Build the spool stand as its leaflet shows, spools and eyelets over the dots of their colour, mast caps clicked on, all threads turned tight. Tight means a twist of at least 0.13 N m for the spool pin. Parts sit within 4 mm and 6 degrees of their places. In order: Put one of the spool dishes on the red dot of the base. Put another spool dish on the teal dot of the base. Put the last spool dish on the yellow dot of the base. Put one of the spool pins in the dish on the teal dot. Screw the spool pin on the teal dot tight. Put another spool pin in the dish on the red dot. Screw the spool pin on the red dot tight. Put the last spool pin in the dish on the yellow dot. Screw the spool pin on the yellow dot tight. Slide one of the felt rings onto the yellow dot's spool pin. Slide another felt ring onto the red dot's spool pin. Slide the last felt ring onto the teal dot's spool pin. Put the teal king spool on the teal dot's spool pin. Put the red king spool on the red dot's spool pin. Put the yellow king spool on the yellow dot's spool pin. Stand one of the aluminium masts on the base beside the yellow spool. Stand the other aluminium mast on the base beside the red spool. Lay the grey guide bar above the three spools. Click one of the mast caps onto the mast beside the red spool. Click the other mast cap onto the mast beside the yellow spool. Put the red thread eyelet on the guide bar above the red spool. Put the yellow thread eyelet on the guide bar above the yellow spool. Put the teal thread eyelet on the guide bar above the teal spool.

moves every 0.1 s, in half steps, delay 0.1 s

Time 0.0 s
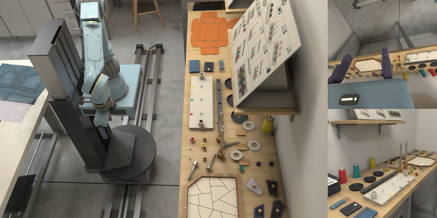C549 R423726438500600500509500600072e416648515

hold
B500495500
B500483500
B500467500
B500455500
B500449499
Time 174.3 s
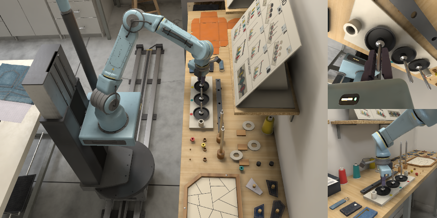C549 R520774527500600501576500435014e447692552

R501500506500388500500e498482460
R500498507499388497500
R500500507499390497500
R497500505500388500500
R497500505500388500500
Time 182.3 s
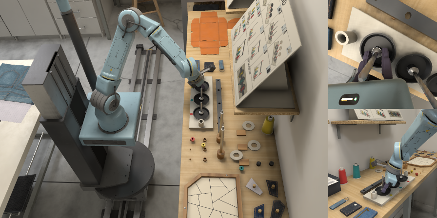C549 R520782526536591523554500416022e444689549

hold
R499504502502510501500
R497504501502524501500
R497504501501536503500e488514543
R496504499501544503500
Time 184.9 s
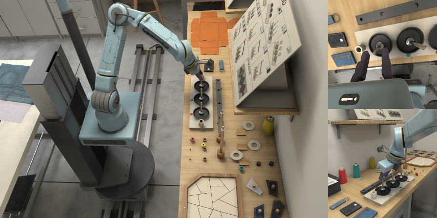C549 R518764525542591498494501400032e430693566

R492478487498438521500
R488482485494416527500
R487484484487406530500
R485486480483402529500
R486486478478400526500
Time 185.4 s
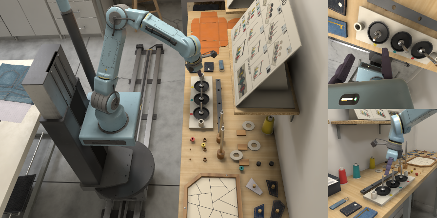C549 R516756522519597512553501415066e433682545

R491488474474402521500
R495492472472402517500e518504488
R498494467473400515500e511502491
R504498462475400512500e506498487
R509502458476400510500e504496483
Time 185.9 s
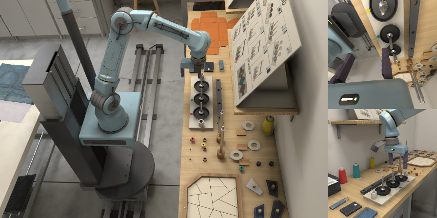C549 R514753514495600493600505492066e439682537

R515510452478398512500e507498483
R521518444479398517500
R528526437478402522500
R535532430475404527500
R543538425471406529500
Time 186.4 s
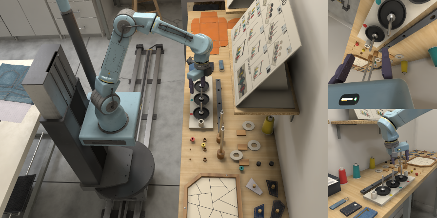C549 R518757500499595469563525574066e443682532

R550542425471406529500
R555546429474404528500
R559546434479406532500
R562544443484410538500
R561540452489418545500
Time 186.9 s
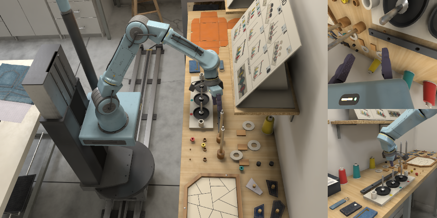C549 R532768480510587451474550583066e456688526

R562538457489426553500
R567540461486432560500e579564440
R569538465484436564500e581576434
R563528467484444557500e570576453
R552520477488454543500e553564478
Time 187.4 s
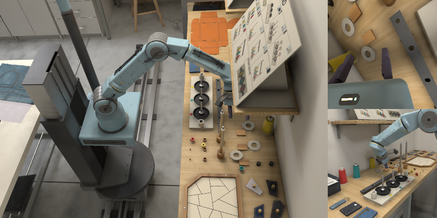C549 R549778469500584446409523535066e475703511

R532510488497468527500e531540490
R519504493502480516500
R508500498503490507500
hold
hold
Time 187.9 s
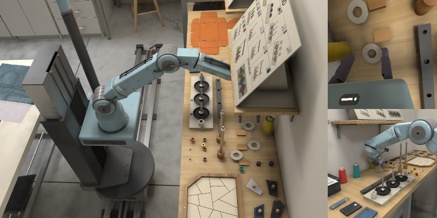C549 R558781465495581442400500508066e483713507

R500512500
R503524499497502501500
R506530499
R506528499
R506522499
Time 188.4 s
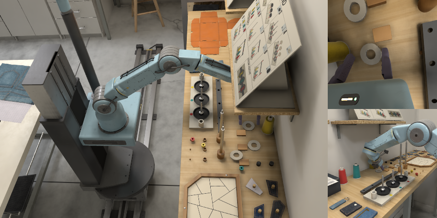C549 R558785465495581441400500509066e485716508

R507516500
hold
hold
R503506499501498498483
hold
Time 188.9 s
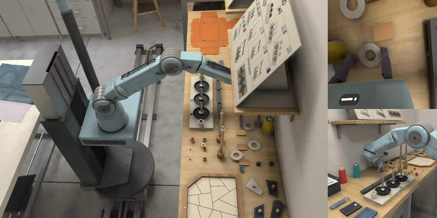C549 R559788465494581441400500509066e486718508

R503506499500500500500
hold
R503500499
R503488499
R500482500
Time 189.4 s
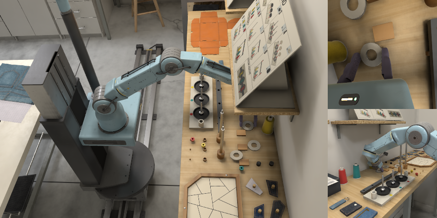C549 R559788465495581441400500509050e486718508

hold
hold
hold
hold
R492492509500498500500
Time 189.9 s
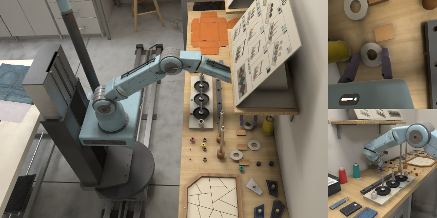C549 R559786465495581441400500509050e486717508

R480482523498494499500
R463474545496488499500
R448472564494484501500
R440466575494484501500
R437462576496488499500
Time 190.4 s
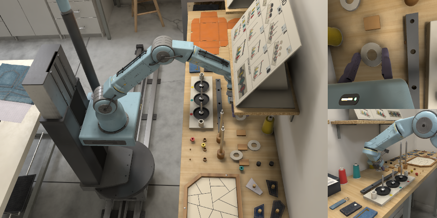C549 R550780476501579438400500499050e478706513

R440458575497492501500
R441454574497494501500
R443454575500496500500
R442452576
R442452576502502501500
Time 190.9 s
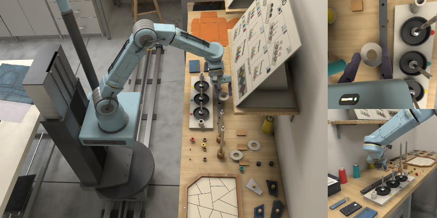C549 R534768497506578437400501492050e460691523

R442456579502506501500
R444458580502512501500
R443462582503516502500
R443476582504518501500
R449496576504518501500
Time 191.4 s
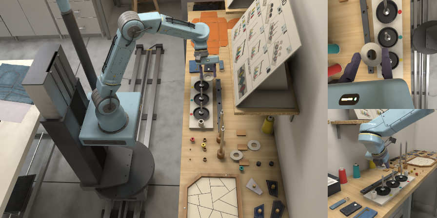C549 R518756519500579438400501500050e447683529

R467530550503512502500
R487560520
R499574504
R501574503
R500558500
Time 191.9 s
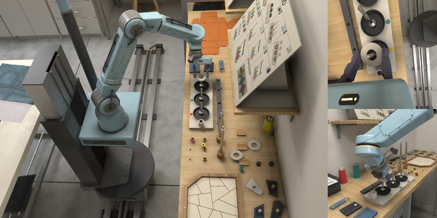C549 R512768528495580440400500507050e448685533

R500540500
R500522500
hold
hold
hold
R502510501
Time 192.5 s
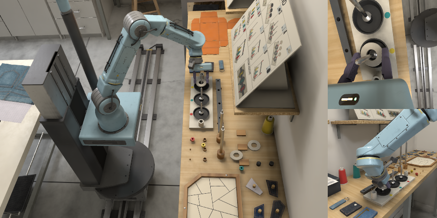C549 R512776528495580440400500508050e451688535

R504518501
R504520501
R502516501
hold
hold
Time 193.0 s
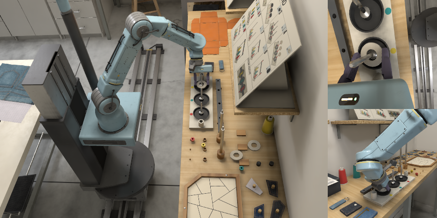C549 R513780528495580440400500508050e454690536

hold
R500500500500500500513
hold
hold
hold
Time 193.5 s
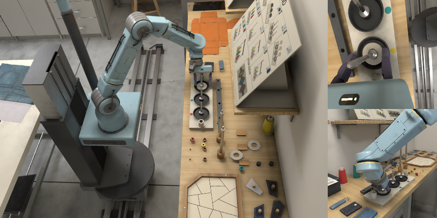C549 R513780528495580440400500508063e454690536

R498496499
R496488499
R493468500
R496444499
R498430499
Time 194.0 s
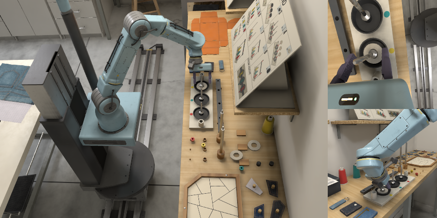C549 R512775528495580440400500507063e452688535

R500424500
R500434500
R500454500
R500474500
hold
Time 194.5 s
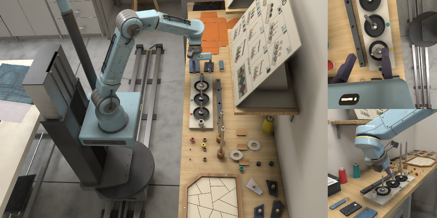C549 R512759528496580440400500507063e445683532

hold
hold
hold
hold
B500494500
B500483500
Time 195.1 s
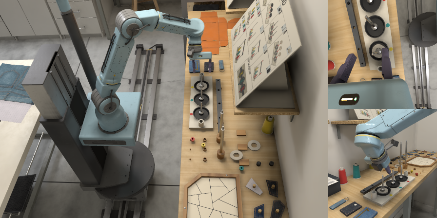C549 R512758528495580440400500507063e444683532

B500470500
B500459499
B501450499
B501443499
B500440499
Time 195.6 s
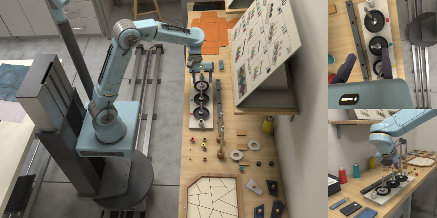C549 R510758507495580440400500508063e443683514

B500439499
B500441499
B500444499
B501451499
B501460500
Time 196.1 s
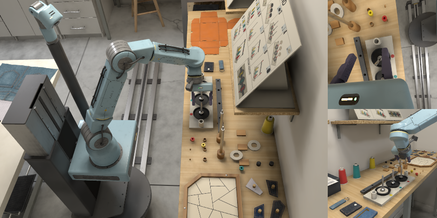C549 R507758474495580440400500508063e440683481

B500470500
B500481500
hold
hold
R500500500500502500503 B500500500
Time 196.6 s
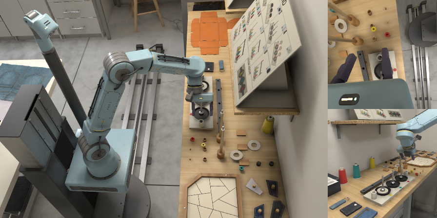C549 R507758463495580440400500508063e439683467

R498506492505510496500
R495514482508522491500
R488526471514542483500
R486538457518560473500
R486544442518578466500
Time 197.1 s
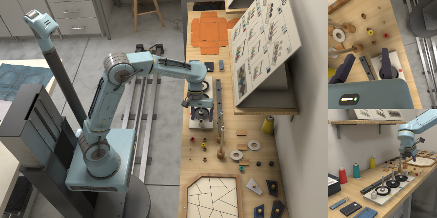C549 R505763458490585449406508532066e440682465

R490546440516588462500
R493546435511594462500
R496544435507596461500
R502542436506596466500
R507540435510598468500
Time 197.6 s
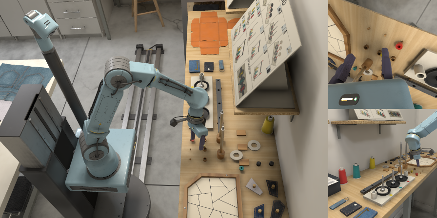C549 R503775440487594469469526592066e440681457

R522534435522596471500
R533524440532592473500
R538514444537592484500
R537506452541592496500
R533498462545588511500
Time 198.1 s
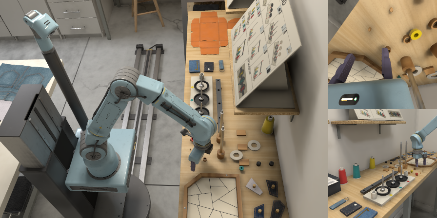C549 R510782424493600504558501581066e448684446

R528492473553582521500
R532484481561576527500
R542476487568566528500
R559472499566544530500e551566409
R572470507563522528500e556582410
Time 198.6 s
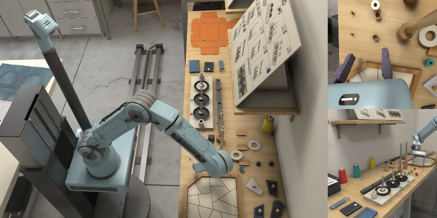C549 R520778418494580560598493518066e461695428

R569472512551504525500
R561478517537488517500
R556482521527480513500
R550492519516482508500
R543502519505484503500
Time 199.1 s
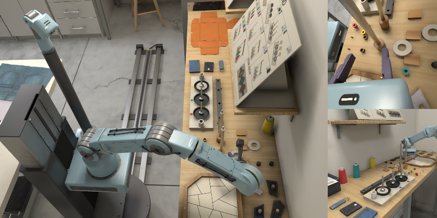C549 R538772421479550584598506521066e475719410

R539502524502484501500
R540506522502486501500
R544516527493488493500
R550532536476492482500
R546536538471494478500
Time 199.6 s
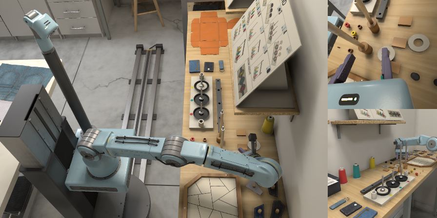C549 R549774427470554579594505533066e486741410

R531528526477496480500
R515516510487500487500
R505504503
hold
hold
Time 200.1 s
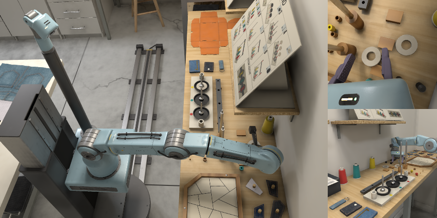C549 R555780432476568569594498535066e489741418

hold
R497510498496498502500
R493520496492496504500
R493528496494496506500
R495532497
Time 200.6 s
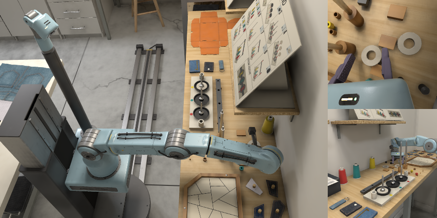C549 R554782431473570567593501536066e489742418

R494526498497498501500
R492514497
R494506498500500500500
hold
hold
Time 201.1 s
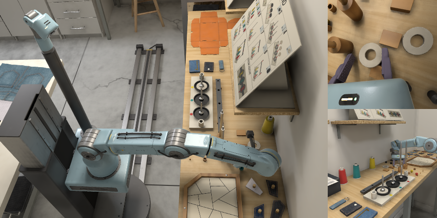C549 R553787431472570566593502537066e489741418

R500500500500500500484
hold
hold
hold
R500498500500500500497
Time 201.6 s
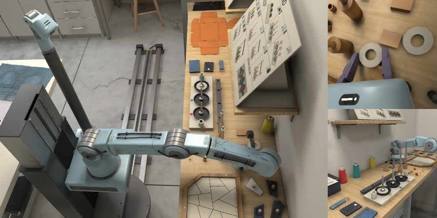C549 R553787431472570566593502537051e489741418

R500488500
R500480500
R500484500
hold
hold
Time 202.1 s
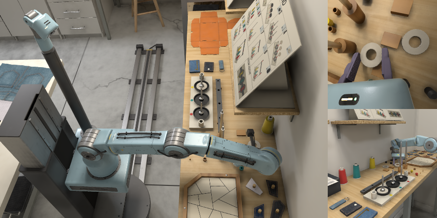C549 R553784431472570566593502537049e488740418

hold
R492492487500498500500
R482482473500496500500
R464468454503496499500
R447462443506496499500
R439462454508502498500
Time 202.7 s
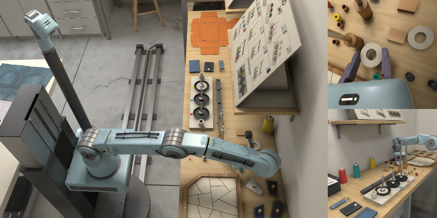C549 R548781425471570566592502539049e486735415

R437470479513512499500
R436472495516516501500
R435474504518520502500
R434476516519526503500
R434472533521532502500
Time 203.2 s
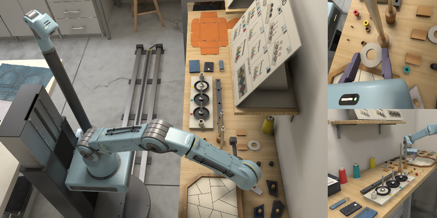C549 R531772419479561577596497528049e471713410

R442466558523536501500
R453464581523538501500
R470464595521538502500
R486466604516536501500
R497470604513530502500
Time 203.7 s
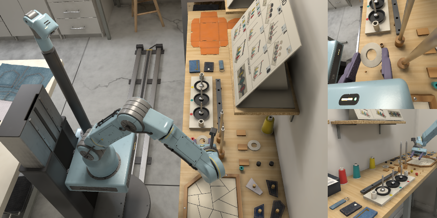C549 R517763437508543590600495493049e454692420

R504472606509528501500
R509478605502524504500
R509486605494518506500
R514496605484514509500
R513502595478508512500
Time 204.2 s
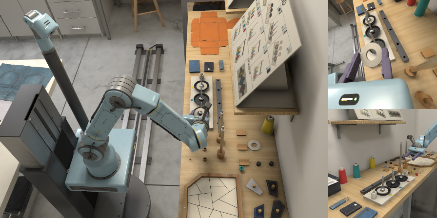C549 R518757466529540587595499469049e444682437

R513508574477502513500
R511518548479498513500
R506532523488498507500
R502548508
R500566500
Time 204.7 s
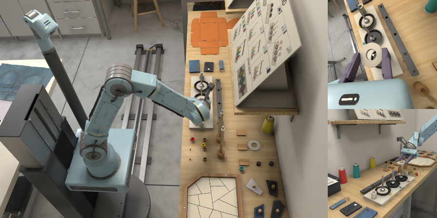C549 R521761483526558577594502466049e443682448

R501568498
R501556498
R500536500
R499516502
hold
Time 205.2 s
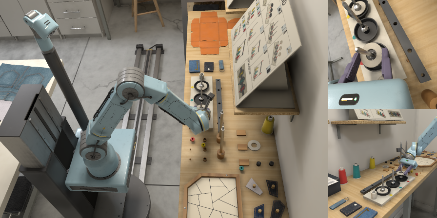C549 R521776483526558577594502466049e451687448

R500500500
hold
R500504500
R498510499498500499500
R497518501
R499518502
